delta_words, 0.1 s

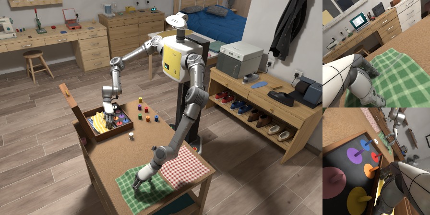R -372 1028 1202, -28 94 -21, 47 -5 -88, 104, tips 9 -10 133, 25 113 135, 7 112 135, -12 113 131. L -77 1036 702, -6 100 5, 84 2 55, 64, tips 12 -10 136, 24 -85 139, 6 -95 135, -11 -102 131. Base. Camera 1054, 1 59 81, 100 -2 0

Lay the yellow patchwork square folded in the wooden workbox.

R left 1 down 1 near 1 tipaway 0t500500500i500500500m500500500 L left 5 down 5 near 1 tipnear 1 tipleft 1 close 27t500474496i500502498m500504500r500504500 B500500500
